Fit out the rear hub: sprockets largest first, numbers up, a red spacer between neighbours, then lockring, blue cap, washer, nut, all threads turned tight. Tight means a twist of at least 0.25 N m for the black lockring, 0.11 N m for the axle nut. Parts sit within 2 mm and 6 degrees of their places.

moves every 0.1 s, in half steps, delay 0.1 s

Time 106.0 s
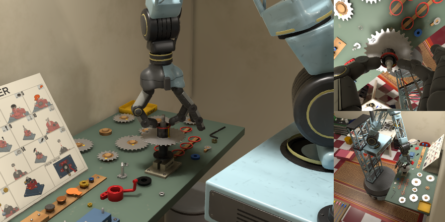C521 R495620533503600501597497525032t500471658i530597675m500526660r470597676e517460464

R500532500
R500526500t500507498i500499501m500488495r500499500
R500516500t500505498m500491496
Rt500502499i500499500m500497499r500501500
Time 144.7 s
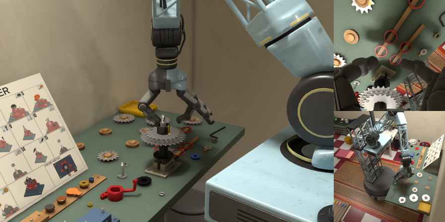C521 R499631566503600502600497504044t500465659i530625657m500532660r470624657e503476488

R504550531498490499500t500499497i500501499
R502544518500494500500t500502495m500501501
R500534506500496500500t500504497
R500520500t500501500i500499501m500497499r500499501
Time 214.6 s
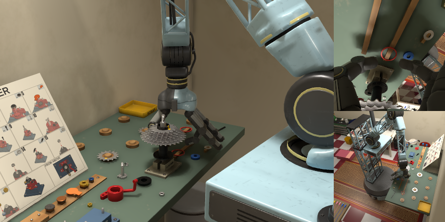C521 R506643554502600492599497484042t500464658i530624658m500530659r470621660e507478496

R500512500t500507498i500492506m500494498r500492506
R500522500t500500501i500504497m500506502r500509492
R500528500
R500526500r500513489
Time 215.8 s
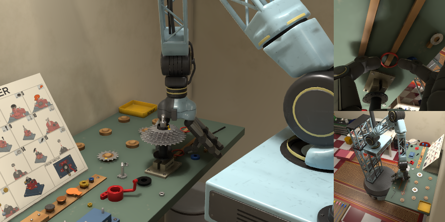C521 R506651554502600492599497484033t500471658i530624657m500527660r470622659e505482500

Rt500501499i500499501m500495498r500501499
Ri500496503r500498501
Rt500503498i500495505m500494498r500496503
R500502500t500504498i500494505m500493498r500496503
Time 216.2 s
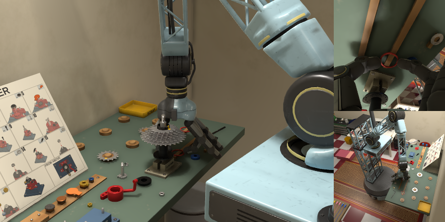C521 R506651554502600493599497484033t500471658i530621660m500526660r470619662e505482500

R500500500i500492506m500494498r500499501
Ri500492506r500501499
R500500500r500501499
R500500500t500503499i500495503
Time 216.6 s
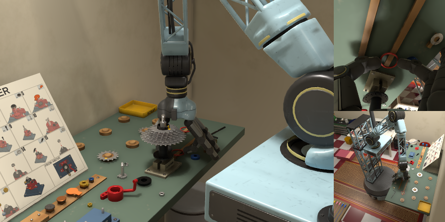C521 R506650554502600493599497484032t500471658i530613666m500527660r470614666e505482500

R500498500r500497502
R500494500i500496502r500496502
R502488501i500497502r500496502
R501480503r500496502
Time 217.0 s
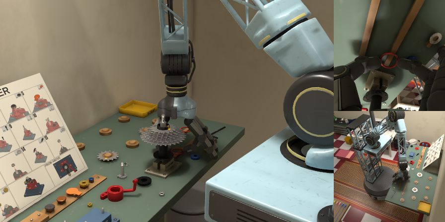C521 R506649554502600492599497484032t500471658i530608669m500526660r470611668e505481499

R499468504r500496503
R499462504
R500476500
R500494500
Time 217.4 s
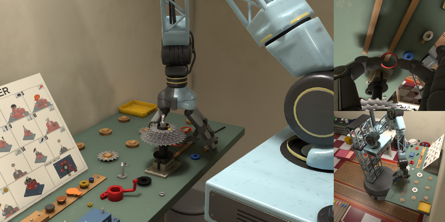C521 R506642554502600493599497484032t500471658i530606670m500526660r470607670e507478495

hold
hold
R500488500
R500472500
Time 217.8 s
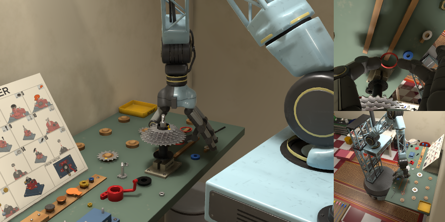C521 R506642554502600492599497484032t500471658i530606671m500526660r470606671e507477495

R500452500501494498500
R501436498501486498500
R498416495503482499500
R494402487503478499500
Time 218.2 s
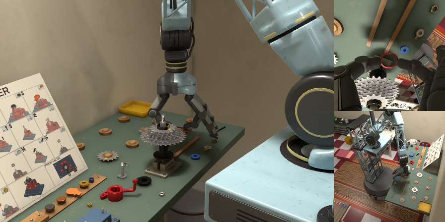C521 R506629554503600493599496490032t500471658i530606671m500526660r470606671e510472488

R487398472501476498500
R478406454501476498500
R468426434501476498500
R462450421501476498500
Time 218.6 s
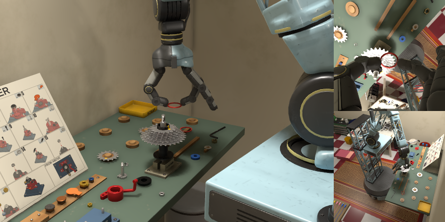C521 R502608547504600496600496508032t500471658i530606671m500526660r470606671e522460472

R464500430501476498500
R472546448500476500500
R485566471500478500500
R494558487500482500500
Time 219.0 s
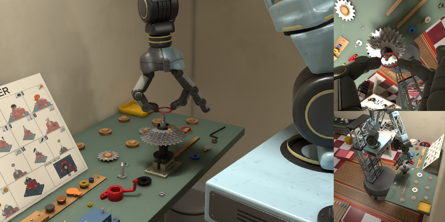C521 R496610533506600498597495525032t500471658i530606671m500526660r470606671e527456463

R499540496500490500500
R500524500
R500512500
hold
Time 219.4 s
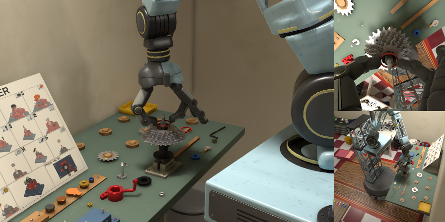C521 R495618532506600498595494531032t500471658i530606671m500526660r470606671e521459466

hold
hold
R500502500499500502500
R500504500
R500506500
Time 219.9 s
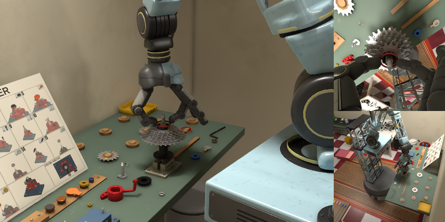C521 R495618532505600498595495531032t500471658i530606671m500526660r470606671e521459467

R500510500
hold
hold
R500502500
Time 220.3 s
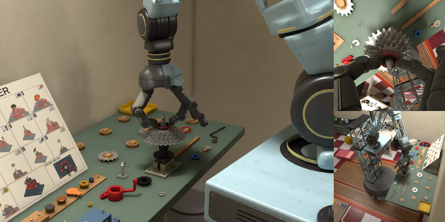C521 R495619533505600498595495531032t500471658i530606671m500526660r470606671e520460468

hold
hold
R500504500
R500506500
R500508500
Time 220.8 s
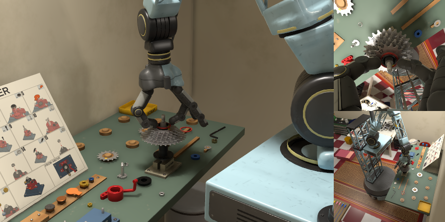C521 R495619533505600498595495531032t500471658i530606671m500526660r470606671e520460468

R500508500t500502499m500495498
Rt500501500m500498499
Rt500499500m500501500
hold
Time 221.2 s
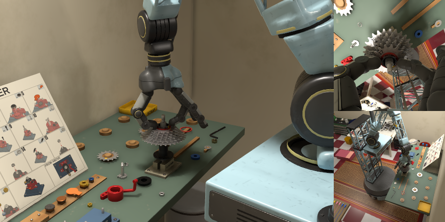C521 R495620533505600498595495531032t500471658i530606671m500526660r470606671e520460468

Rt500498500m500502500
Rt500498500
Rt500497500m500503500
Rt500497500m500502500
hold
Rt500499500
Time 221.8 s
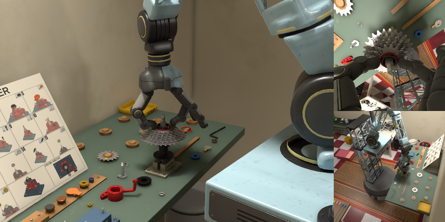C521 R495620533505600498595496531039t500468657i530606671m500530660r470606671e520460468

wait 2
R500486500t500497501i500502499m500503500r500502499
R497468501t500494504i500510493m500507503r500510493
R493448502t500492507i500513490m500508506r500513491
R485438507i500513490r500512491
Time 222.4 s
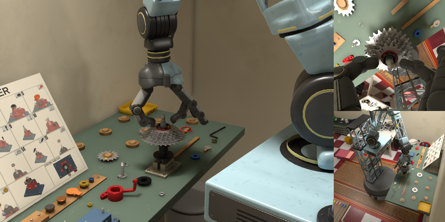C521 R495617533505600498595496531044t500465659i530609669m500533661r470609669e522459467

R455444518501500503500i500509493r500509492
R426462529t500499501i500506496r500505495
R407492535
R402516535499500502500i500501499r500505496
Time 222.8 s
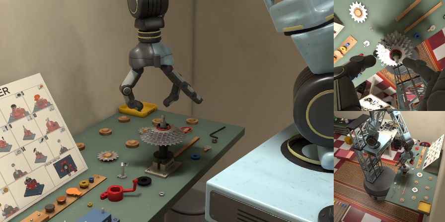C521 R486605536504600499595497531056t500459665i530623658m500539666r470619662e525457463

R404532536
R409542535501500504500i500503498
R418560532r500504496
R432578525502500505500i500502498
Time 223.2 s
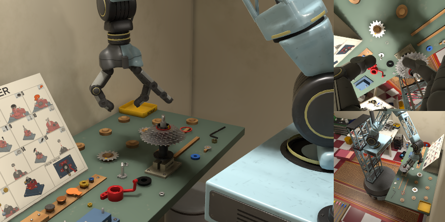C521 R465610544503600499595497531056t500459664i530623659m500539666r470622659e509466469

R454594515
R477602511502500505500r500504496
R492596504r500503497
R499580502501500504500
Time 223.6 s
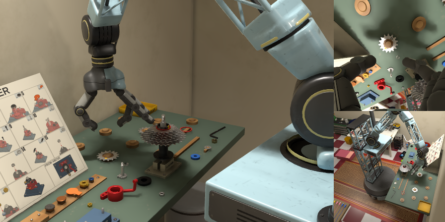C521 R454628547502600499595499531056t500459664i530625657m500539666r470621660e495478477

R503558499
R504540499501500503500r500503497
R502522501
hold
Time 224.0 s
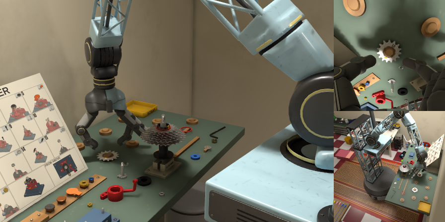C521 R454641548500600499595500531056t500459664i530625657m500539666r470620661e491484482

Rr500503497
hold
R500504500r500503497
R500512500r500503497
R499522502r500503497
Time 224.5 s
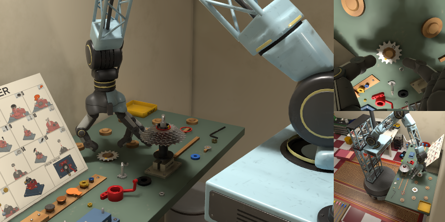C521 R454643548499600500595501531056t500459664i530625657m500539666r470617663e491485483

R499528502
R499528502r500505496
R501522503
R501516503r500505496
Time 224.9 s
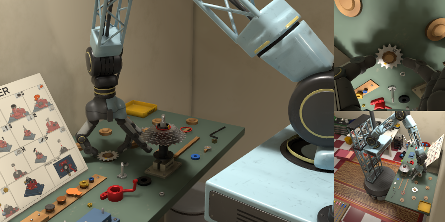C521 R454648548500600500595500532056t500459664i530625657m500539666r470617663e489488485

R500510500r500505496
Rt500501498m500498497r500504496
R501504498t500500499m500499499
R500506500t500503499i500498502m500495499r500502498
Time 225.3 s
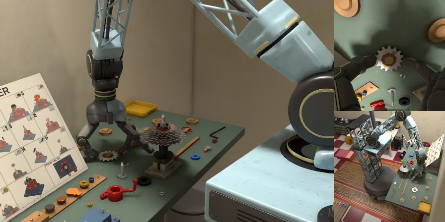C521 R454649548499600500595501531055t500460663i530625657m500538665r470621660e488489486

Rt500504500i500494505r500500499
Rt500504499i500493505m500495500r500499501
R500502500i500494505r500499501
Ri500494505m500495499
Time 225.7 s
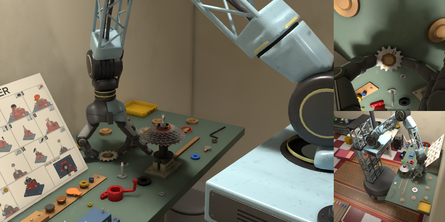C521 R454649548499600500595501531053t500461663i530618662m500537665r470617663e488489486

Ri500494504
Ri500496503r500499500
hold
Rt500503499i500498501m500495498r500499501
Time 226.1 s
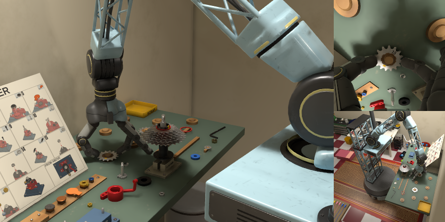C521 R454649548499600500595501531050t500462662i530613666m500535664r470617664e488489486

Ri500496502r500493505
R500504500t500504498i500495503m500494498
R500500500t500505498i500494504m500493497r500495503
R500492500t500506498i500494504m500492497r500495503
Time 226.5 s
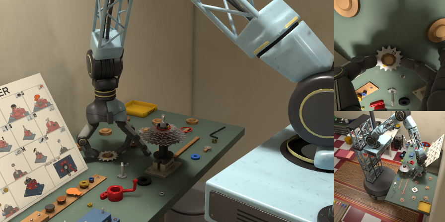C521 R454649548500600500595501531049t500462661i530609669m500534664r470611668e488489486

R500484500i500493504m500491497r500494504
R500470500t500507497i500494503m500490496r500492505
R502462501i500494503m500489496r500493504
R502474501i500495503
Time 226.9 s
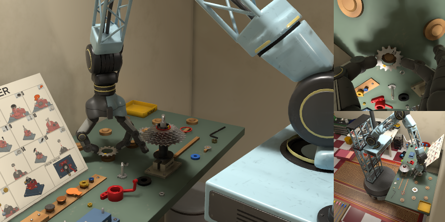C521 R454644548499600500595501531049t500462661i530601673m500535663r470604672e489487484

R500492500i500495502r500496502
Rr500496502
hold
R503500499r500497501
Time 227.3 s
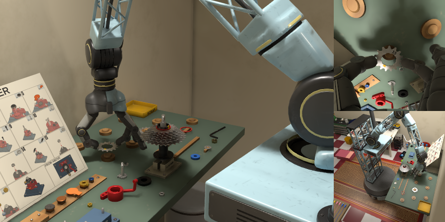C521 R454642548499600500595501531049t500462661i530595676m500535663r470599675e491485483

R503490499
R507474498500496500500r500497501
R520458492500478500500
R534446489500458500500
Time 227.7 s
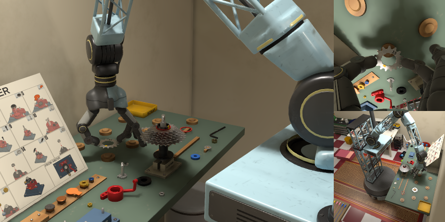C521 R455638548499600500594501534049t500462661i530595676m500535663r470596676e492483482

R547440483501446498500
R554436479501442498500
R559434477500442500500
R561434477500442500500
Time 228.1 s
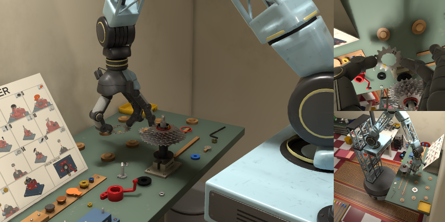C521 R465624544500600501573500569049t500462661i530595676m500535663r470595676e506471479

R563436478501442498500
R561438477499442497500
R561438477499444497500
R561438477499444497500
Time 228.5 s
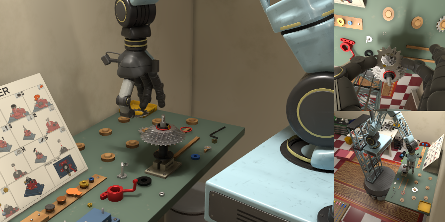C521 R479610539499600501537500593049t500462661i530595676m500535663r470595676e525459474

R566450475498448499500
R569472474498456499500
R554520481499474497500
R529562489
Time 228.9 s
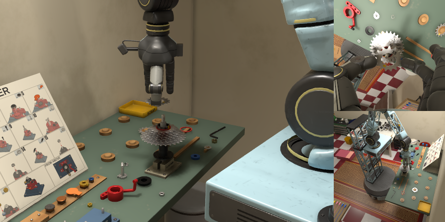C521 R493601534499600501502499600049t500462661i530595676m500535663r470595676e542451467

R508576496
R503562499
R503540499
R500524500
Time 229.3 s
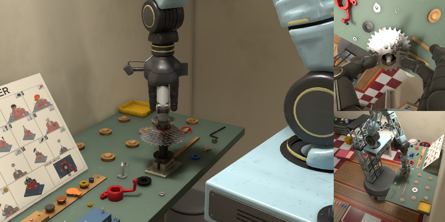C521 R495615533500600500500500600049t500462661i530595676m500535663r470595676e536454473

R499512502
hold
R500502500
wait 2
R500504500501500503500
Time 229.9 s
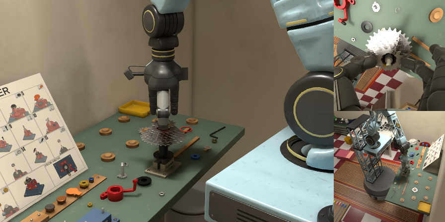C521 R495617533500600500501500600049t500462661i530595676m500535663r470595676e534456474

R498506499
R500506500
R501508498
hold
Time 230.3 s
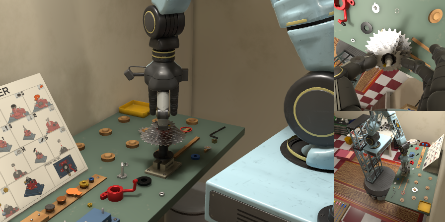C521 R495617533499600501501499600049t500462661i530595676m500535663r470595676e534456475

R500504500
hold
hold
R500504500
hold
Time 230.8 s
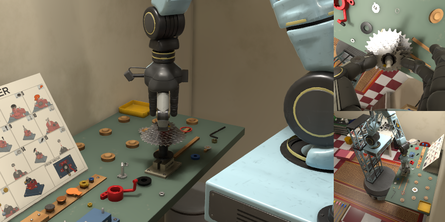C521 R495618533499600501501499600049t500462661i530595676m500535663r470595676e534456475

Rt500505499i500507497m500493498r500508496
Rt500501501i500520489m500499501r500517491
Rt500498502i500523486m500504503r500522487
Rt500498502i500521485m500505503r500522485
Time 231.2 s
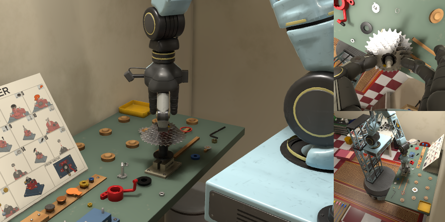C521 R495618533499600501501499600049t500462661i530608670m500535664r470606670e534456475

Ri500513490m500505503
Rm500502501r500508493
hold
hold
R502500501t500499500r500503497
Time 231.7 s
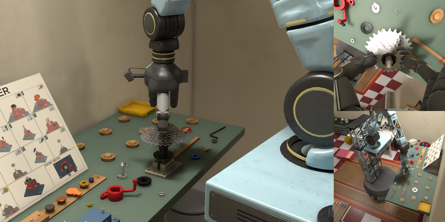C521 R495618533499600501501499600056t500460664i530625657m500539667r470622659e534456475

R500498500t500499501
R500498500
R500498500
hold
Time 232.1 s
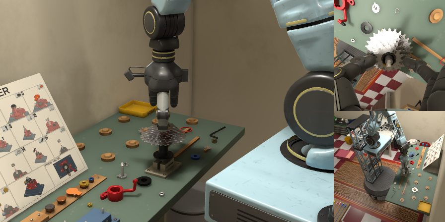C521 R495618533499600501501499600057t500459664i530625657m500539667r470622659e534456475

hold
hold
R500486500
R502468501502502501500t500502497m500498497r500502498
R504448508502516501500t500505493m500495493
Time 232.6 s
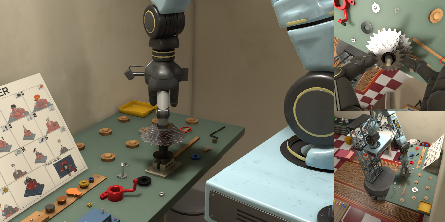C521 R495616533499600501501499600057t500459665i530625657m500539667r470622659e535455474

R506442519500532500500m500495494
R514460550500542500500t500503496m500495496r500503497
R521490578501548498500m500496499
R525522592501552498500t500501500
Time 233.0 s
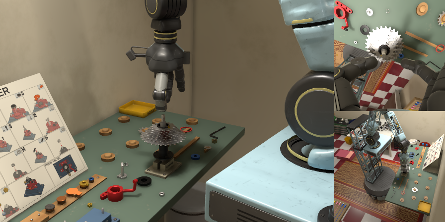C521 R497605538499600502521498598046t500464658i530625657m500534660r470621660e540452469

R523546589500552500500t500502501
R527556586500550500500t500499503
R527558586501550498500t500501501i500498501m500495498r500502498
R525558585503550499500t500501500i500500499m500501500r500504496
